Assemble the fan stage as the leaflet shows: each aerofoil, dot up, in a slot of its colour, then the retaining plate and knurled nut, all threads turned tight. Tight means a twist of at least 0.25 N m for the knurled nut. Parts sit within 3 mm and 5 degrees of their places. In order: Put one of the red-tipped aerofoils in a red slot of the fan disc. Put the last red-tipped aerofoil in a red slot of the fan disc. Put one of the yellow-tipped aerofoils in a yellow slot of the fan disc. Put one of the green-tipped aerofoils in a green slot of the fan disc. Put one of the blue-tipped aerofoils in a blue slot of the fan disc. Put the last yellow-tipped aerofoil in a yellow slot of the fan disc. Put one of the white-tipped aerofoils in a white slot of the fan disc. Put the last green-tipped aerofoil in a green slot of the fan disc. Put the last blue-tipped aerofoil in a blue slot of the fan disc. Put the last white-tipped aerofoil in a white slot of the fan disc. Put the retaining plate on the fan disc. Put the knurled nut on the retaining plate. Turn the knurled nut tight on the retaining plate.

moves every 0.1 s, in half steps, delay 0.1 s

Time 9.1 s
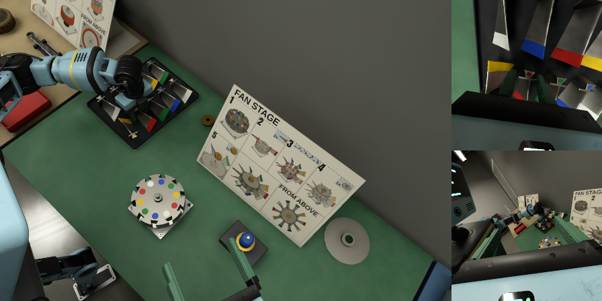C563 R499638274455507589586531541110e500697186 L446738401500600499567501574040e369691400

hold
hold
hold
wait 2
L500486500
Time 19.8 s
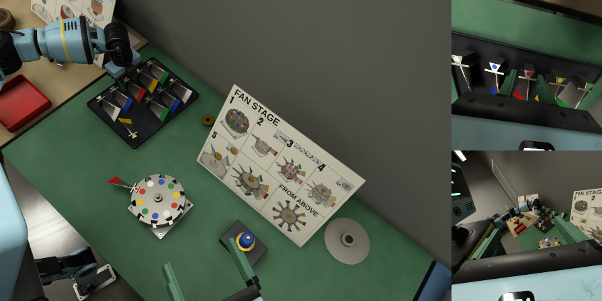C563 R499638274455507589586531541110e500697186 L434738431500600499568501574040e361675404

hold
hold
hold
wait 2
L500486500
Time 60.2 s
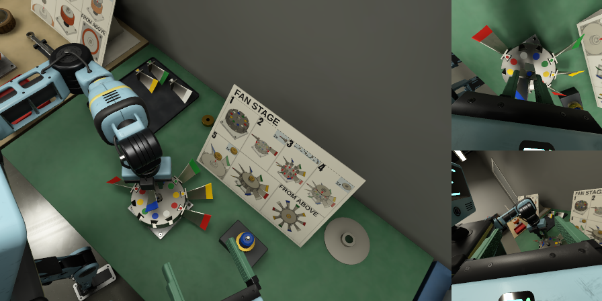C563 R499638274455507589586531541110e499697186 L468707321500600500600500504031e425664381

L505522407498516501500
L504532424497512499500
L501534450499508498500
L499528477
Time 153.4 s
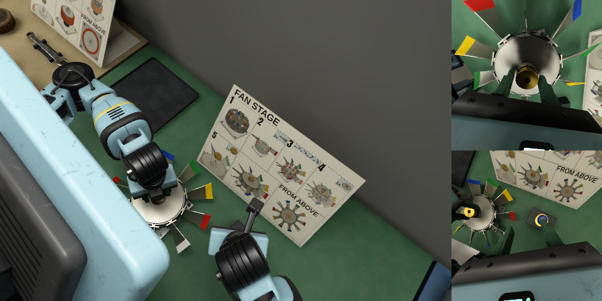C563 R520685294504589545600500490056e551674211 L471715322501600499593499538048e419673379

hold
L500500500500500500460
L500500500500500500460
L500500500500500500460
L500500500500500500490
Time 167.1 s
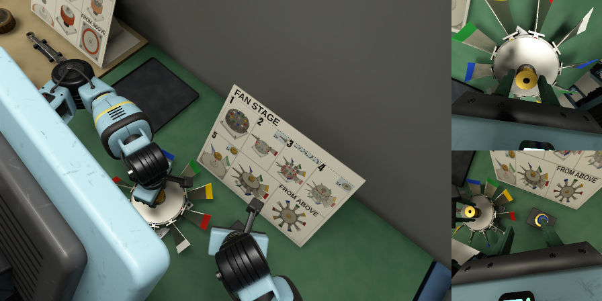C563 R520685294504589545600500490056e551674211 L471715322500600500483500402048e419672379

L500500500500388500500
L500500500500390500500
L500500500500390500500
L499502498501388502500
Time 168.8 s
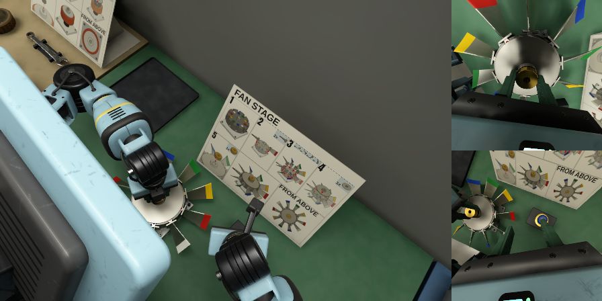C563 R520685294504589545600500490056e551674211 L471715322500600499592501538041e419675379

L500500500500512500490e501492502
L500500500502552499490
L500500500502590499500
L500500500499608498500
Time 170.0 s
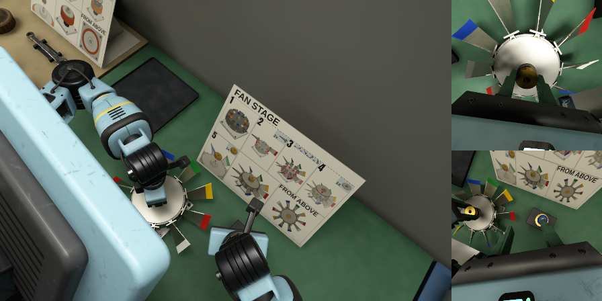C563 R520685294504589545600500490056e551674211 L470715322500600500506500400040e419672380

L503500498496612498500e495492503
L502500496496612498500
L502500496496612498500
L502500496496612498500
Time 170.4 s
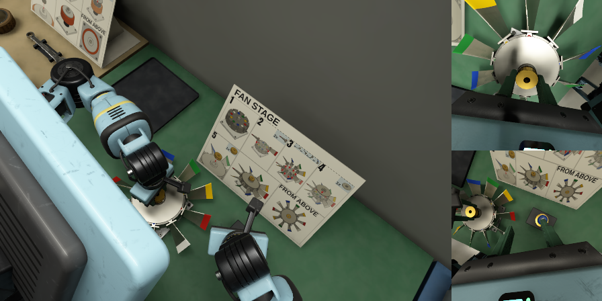C563 R520685294504589545600500490056e551674211 L470715322500600500431500428040e419670380

L502500496496612498500
L502500496496612498500
L501500494497610499500e499494503
L501500494499610498500
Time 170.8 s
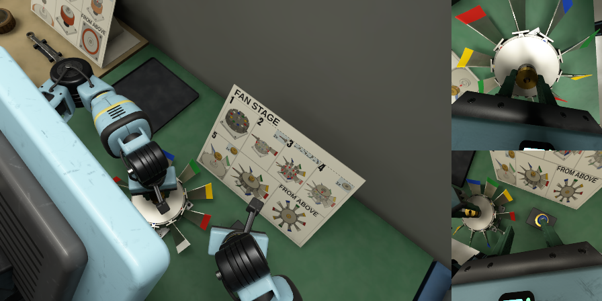C563 R520685294504589545600500490056e551674211 L470716323500600498400500503040e419670380

L500500496498612497500
L500500496498612497500
L500500496498612497500
L500500496498612497500
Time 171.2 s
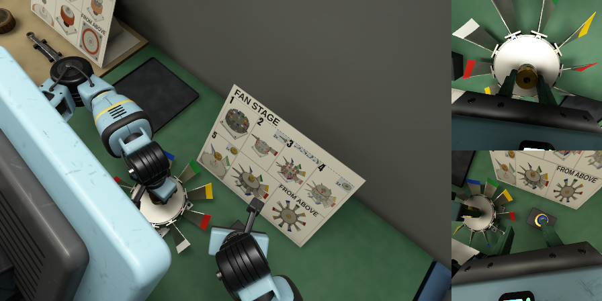C563 R520685294504589545600500490056e551674211 L471716322499600499434500575040e419670380

L500500496498610497500e498492501
L500500496497612499500
L499500498497612499500
L499500498497612499500
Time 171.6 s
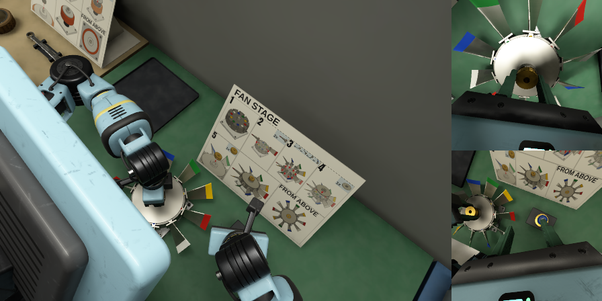C563 R520685294504589545600500490056e551674211 L471716322499600500511501599040e419668380

L499500498497600499500
L499500498497560499500
L499500498497522499500
hold
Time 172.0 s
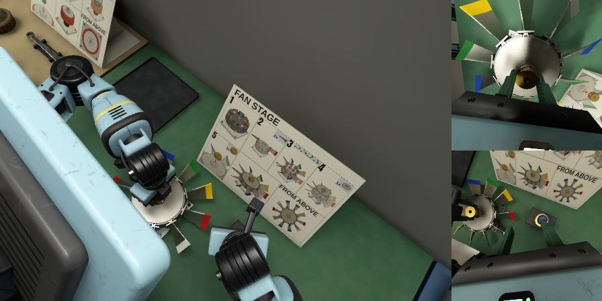C563 R520685294504589545600500490056e551674211 L471716322500600500563501577040e419668380

hold
L499500498498500501510
L499500498498500501508
hold
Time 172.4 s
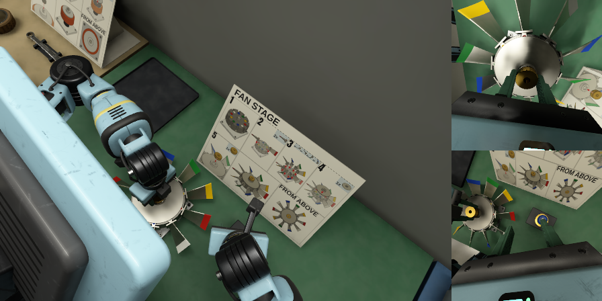C563 R520685294504589545600500490056e551674211 L470716322500600499564501577048e419669380

hold
L501500502500490500500
L501500502500452500500
L500500500500414500500e498498501
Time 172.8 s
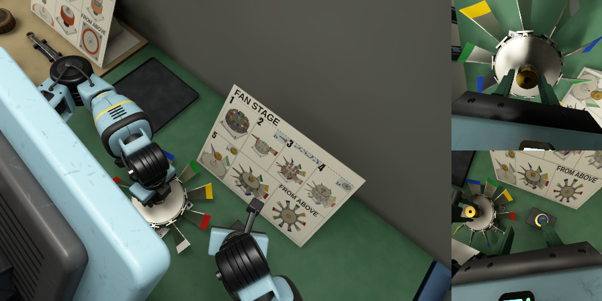C563 R520685294504589545600500490056e551674211 L470716322499600499558501581048e419669380

L500500500500396500500
L500500500501394502500
L500500500501394502500
L500500500500394500500
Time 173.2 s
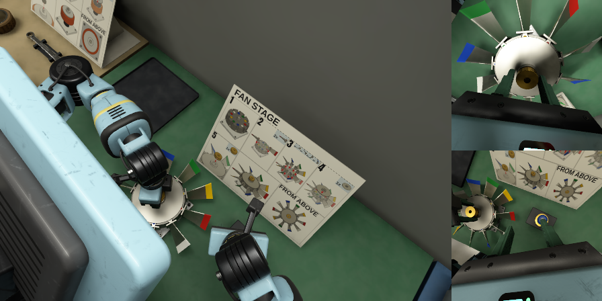C563 R520685294504589545600500490056e551674211 L470716322500600499487501599048e419669380

L500500500500394500500e498498501
L500500500500394500500
L500500500500394500500
L500500500501394502500
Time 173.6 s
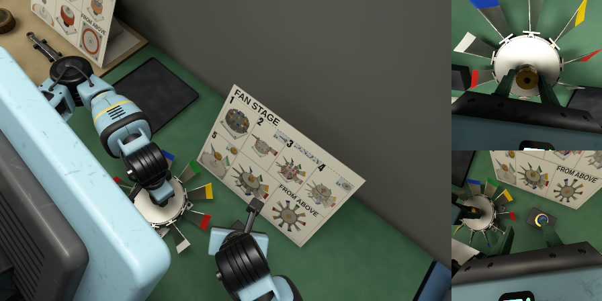C563 R520685294504589545600500490056e551674211 L471716322501600499420501560048e419670380

L500500500501394502500
L500500500500394500500
L500500500500394500500e500500500
L500500500500394500500
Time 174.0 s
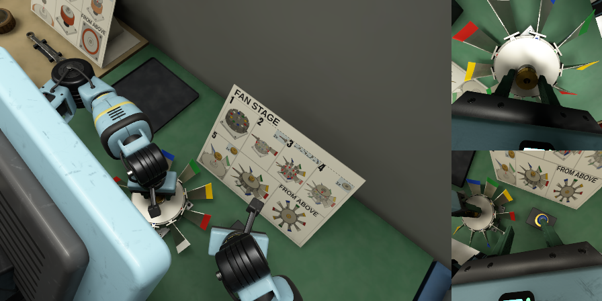C563 R520685294504589545600500490056e551674211 L470716322501600500401501486048e419671380

L500500500500394500500
L500500500501394502500
L500500500501394502500
L500500500500394500500e502500499
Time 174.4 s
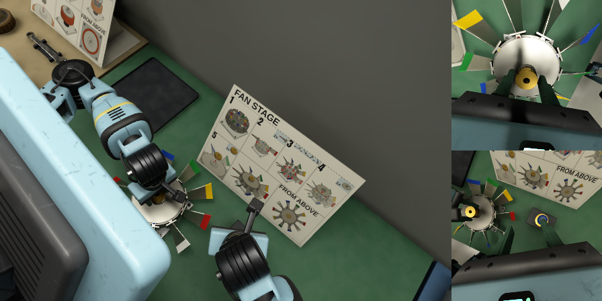C563 R520685294504589545600500490056e551674211 L470716322500600500440500420048e420672379

L500500500500394500500
L500500500500394500500
L499500498501394502500
L499500498501404502500
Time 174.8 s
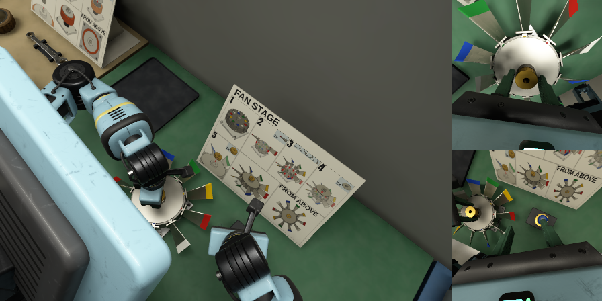C563 R520685294504589545600500490056e551674211 L470716322500600500515500401048e420673379

L500500500500442500500
hold
L500500500500498500500
hold
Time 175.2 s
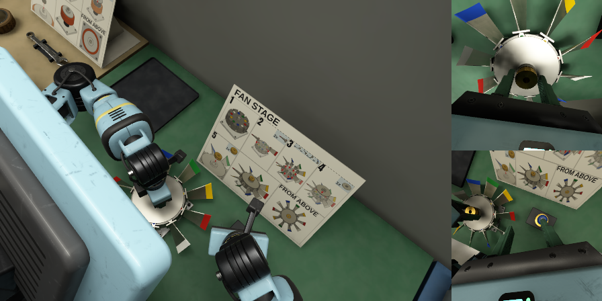C563 R520685294504589545600500490056e551674211 L470716322499600500549500413048e420674379

L500500500500500500460
L500500500500500500460
L500500500500500500460
L502500499500502500490
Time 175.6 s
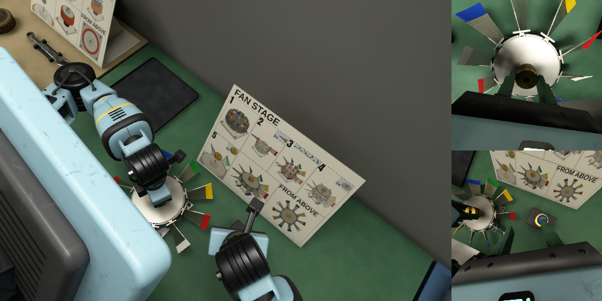C563 R520685294504589545600500490056e551674211 L470716322499600500549500413042e420674379

L502500499500510500490
L502500499500542500490e500490500
L502500499500574500500
L502500499499590498500
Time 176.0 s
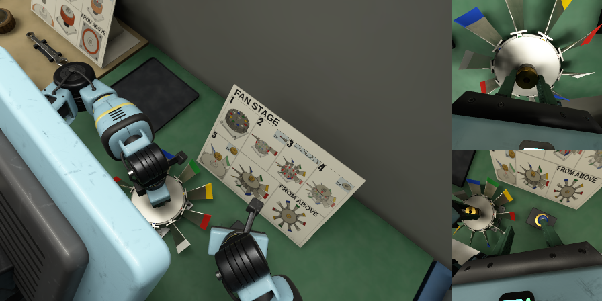C563 R520685294504589545600500490056e551674211 L470716322499600500530500405041e419672379

L502500499499594498500
L502500499497594499500
L502500499497594499500
L501500497497594499500
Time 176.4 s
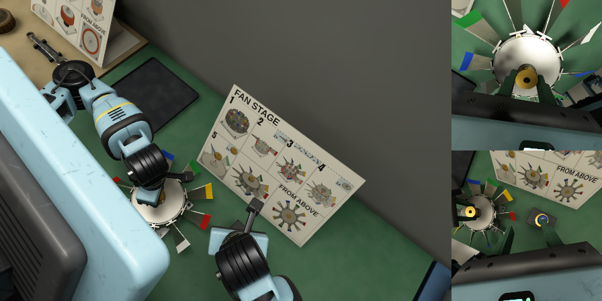C563 R520685294504589545600500490056e551674211 L470716322499600500463500407041e419672379

L501500497497590499500
L501500497498568501500
L501500497498546501500
L501500497498536501500e501492502
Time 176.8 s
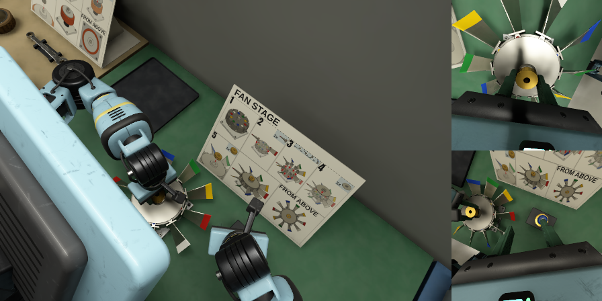C563 R520685294504589545600500490056e551674211 L470716323500600501419500441041e419672379

L501500497497536499500
L501500497497536499500
L501500497500534500500
L501500497500534500500
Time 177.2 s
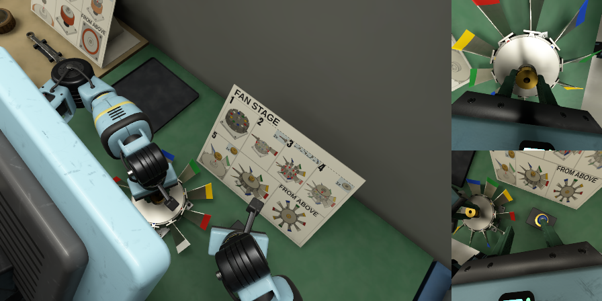C563 R520685294504589545600500490056e551674211 L470716322500600500407500463041e419671380

L501500497498536501500
L500500500498534501500
L500500500500532500500
L500500500500524500500
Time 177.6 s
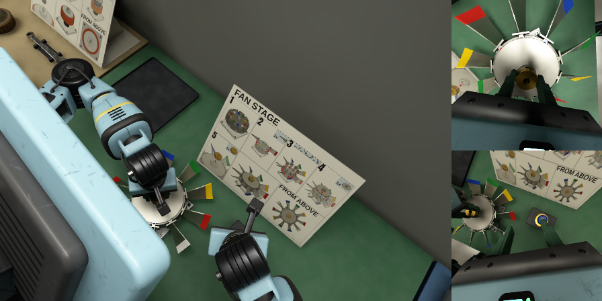C563 R520685294504589545600500490056e551674211 L470716322500600500401500487040e419671380

L500500500500514500500
L500500500500510500500
L500500500500510500500
L500500500500512500500
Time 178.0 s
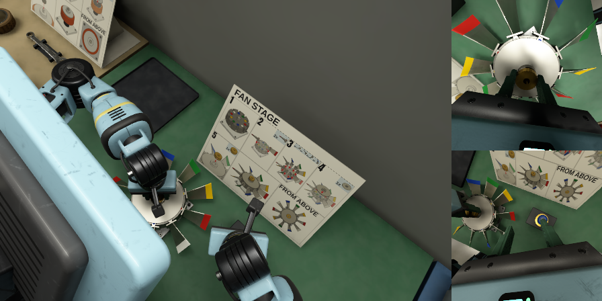C563 R520685294504589545600500490056e551674211 L470716322500600500400500498040e419671380

L500500500500512500500
L500500500500510500500
L500500500500510500500
L500500500500510500500
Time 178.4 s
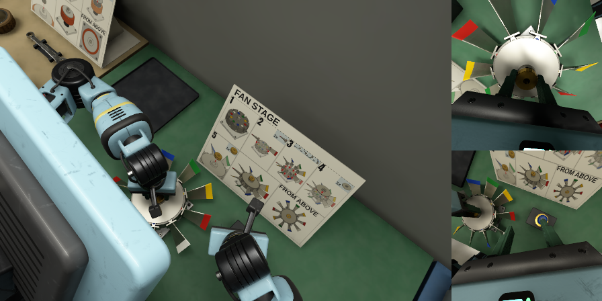C563 R520685294504589545600500490056e551674211 L470716322500600500400500505040e419671380

L500500500500510500500
hold
hold
L500500500500506500500
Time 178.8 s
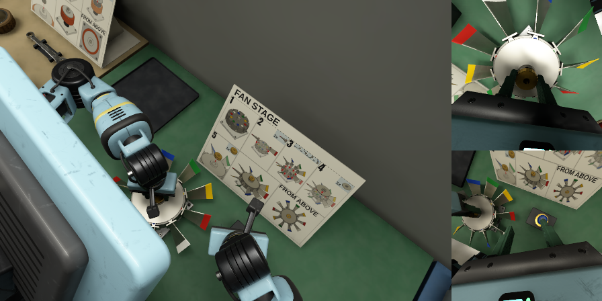C563 R520685294504589545600500490056e551674211 L470716322500600500400500509040e419671380

L500500500500510500500
L500500500500512500500
L500500500500512500500
L501500502500510500500
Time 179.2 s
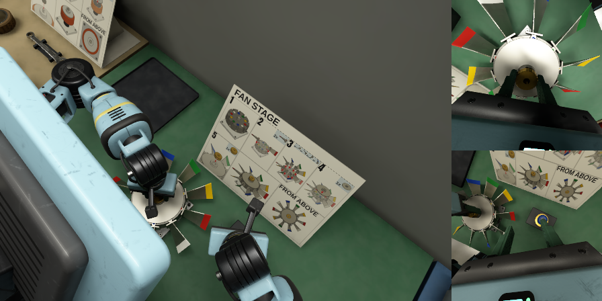C563 R520685294504589545600500490056e551674211 L470716322500600500401500515040e419671380

L501500502500510500500
L501500502500510500500
L500500500500510500500
L500500500500512500500
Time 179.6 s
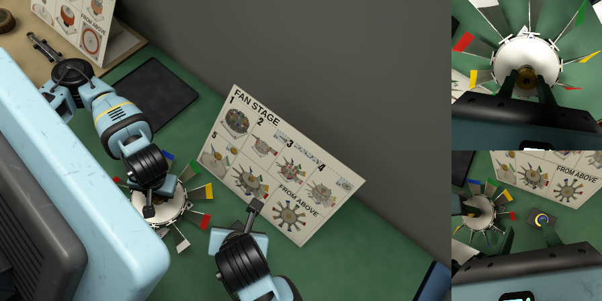C563 R520685294504589545600500490056e551674211 L470716322500600500402500521040e419670380

L500500500500512500500
L501500502500510500500
L501500502500510500500
L501500502500512500500
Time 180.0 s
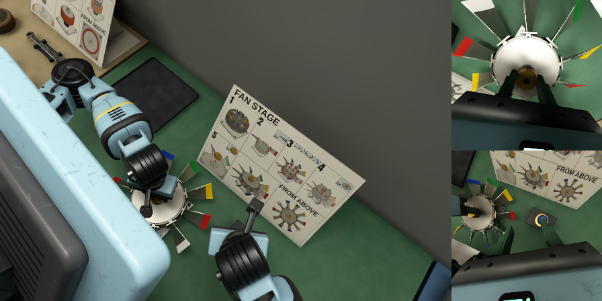C563 R520685294504589545600500490056e551674211 L470716322500600500404500528040e419670380

L500500500500512500500
L500500500500512500500
L500500500500512500500
L502500499500510500500
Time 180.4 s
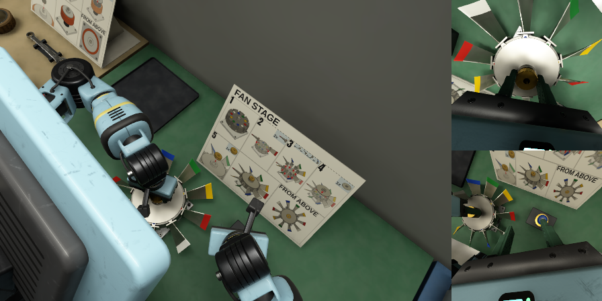C563 R520685294504589545600500490056e551674211 L470716322500600500406500535040e419670380

L503500501500510500500
L503500501498512501500
L500500500498512501500
L500500500500510500500
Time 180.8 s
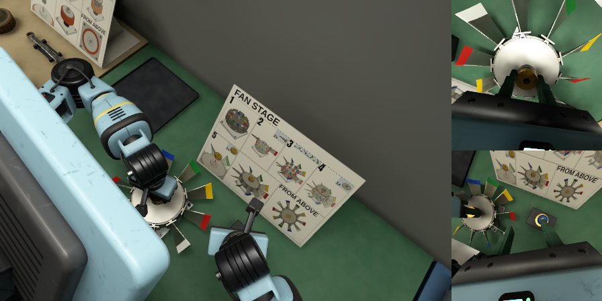C563 R520685294504589545600500490056e551674211 L470716322500600500409500542040e419671380

L502500499500512500500
L503500501500512500500
L503500501500512500500
L503500501500510500500
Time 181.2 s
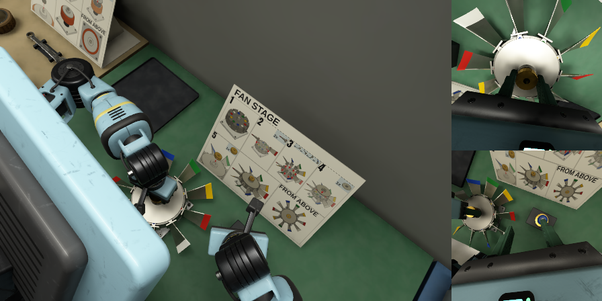C563 R520685294504589545600500490056e551674211 L470716322500600500412500548040e419670380

L502500499500510500500
L502500499500512500500
L502500499500512500500
L503500501500512500500
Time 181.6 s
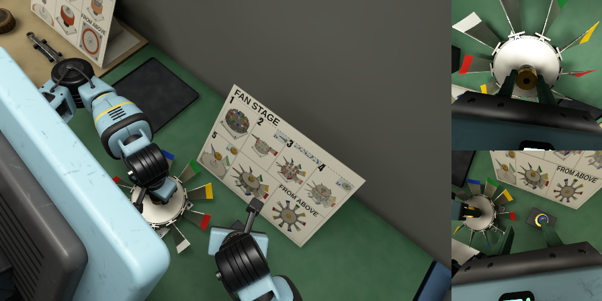C563 R520685294504589545600500490056e551674211 L470716322500600500416500554040e419670380

L503500501500510500500
hold
L503500501500504500500
hold
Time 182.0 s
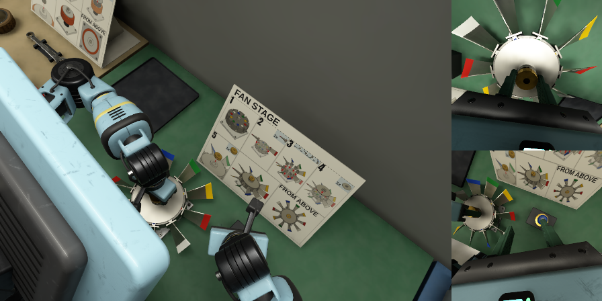C563 R520685294504589545600500490056e551674211 L470716322499600500418500558040e419670380

hold
L502500499500506500500
L502500499500510500500
L502500499499510498500
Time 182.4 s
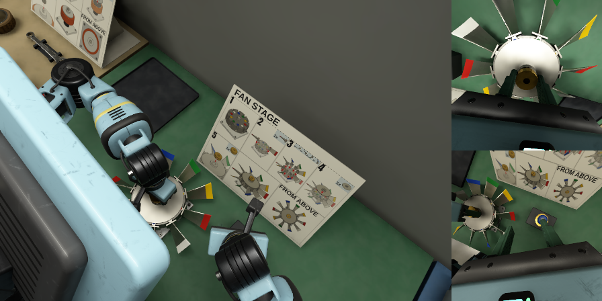C563 R520685294504589545600500490056e551674211 L470716322499600500420500560040e419670380

L503500501499510498500
L503500501500512500500
L503500501500512500500
L502500499500510500500
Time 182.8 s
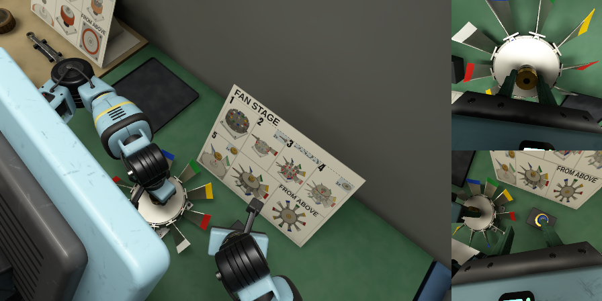C563 R520685294504589545600500490056e551674211 L470716322500600500424500565040e419670380

L502500499500510500500e498492504
L502500499500512500500
L502500499500512500500
L502498499499510498500
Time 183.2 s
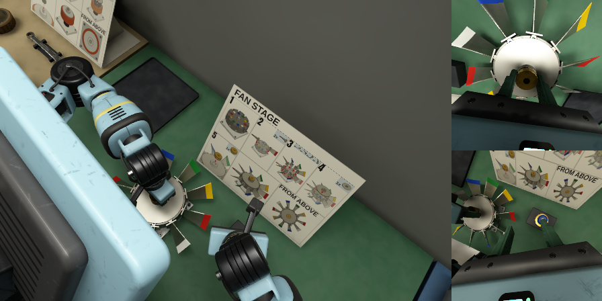C563 R520685294504589545600500490056e551674211 L470716322499600500429500570040e419669380

L502498499499510498500
L502498499500512500500
L502498499500512500500
L502498499500512500500
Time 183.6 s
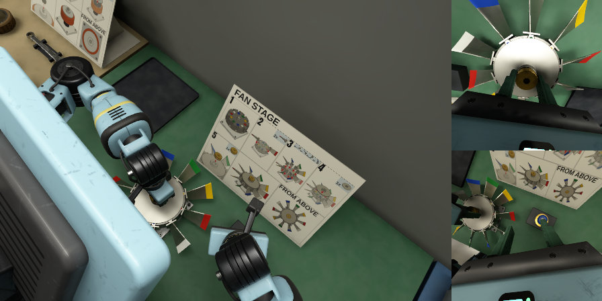C563 R520685294504589545600500490056e551674211 L470716322500600500434500575040e419669380

L502498499500510500500
hold
L502498499500504500500
hold
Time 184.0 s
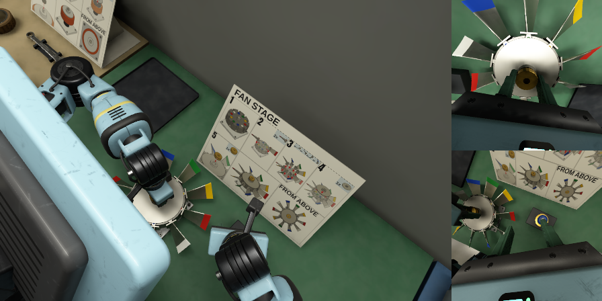C563 R520685294504589545600500490056e551674211 L470716322499600500437500578040e419669380

hold
L502498499499506498500
L502498499499512498500
L502498499500516500500
L502500499500516500500
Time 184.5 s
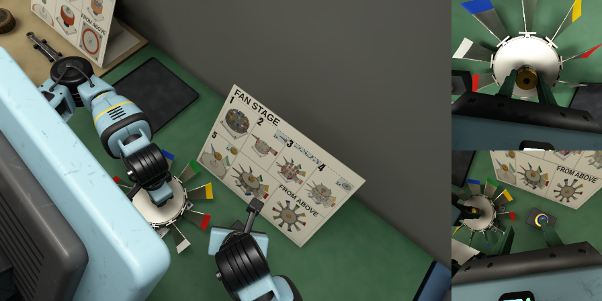C563 R520685294504589545600500490056e551674211 L470716322500600500441500581041e419669380

L502500499500514500500
L502500499500514500500
hold
hold
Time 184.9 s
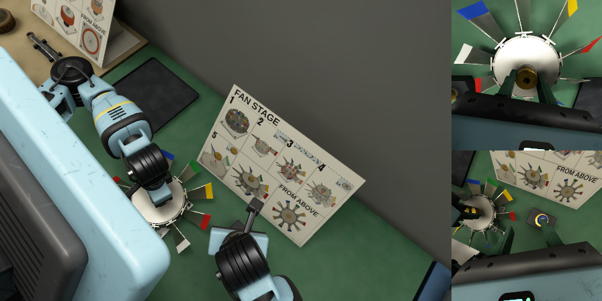C563 R520685294504589545600500490056e551674211 L470716322500600500448500586041e419669380

L501500497498508501500
L501500497498514501500
L502500499499516498500
L502500499499516498500
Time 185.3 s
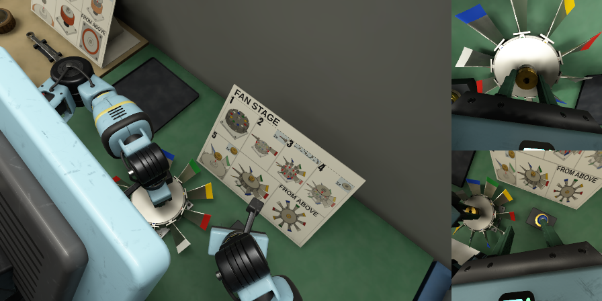C563 R520685294504589545600500490056e551674211 L470716322499600500453500588042e419669380

L502500499500514500500
L501500497500514500500
hold
hold
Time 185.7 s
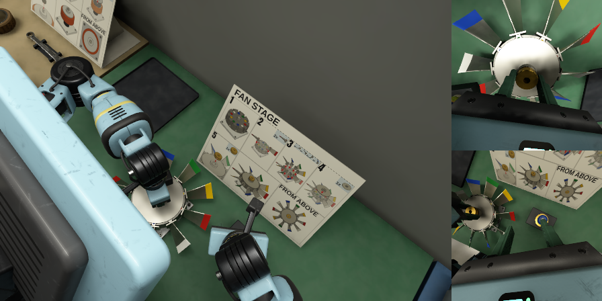C563 R520685294504589545600500490056e551674211 L470716322499600500461500592042e419669380

L502500499499508498500
L502500499499512498500
L501500497498514501500
L501500497498514501500
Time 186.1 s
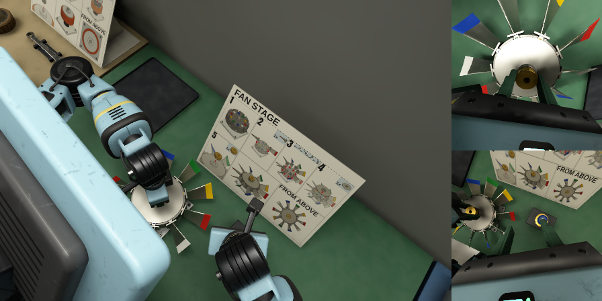C563 R520685294504589545600500490056e551674211 L470716322500600500466500594042e419669380

L501500497499514498500
L502500499499512498500
L501500497500508500500
hold
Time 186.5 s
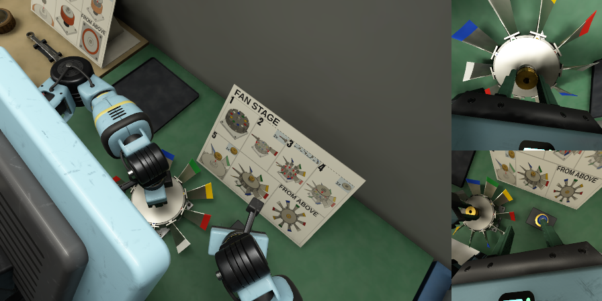C563 R520685294504589545600500490056e551674211 L470716322499600500474500597042e419669380

hold
L500500500500500500500
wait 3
L500500500500500500515
hold
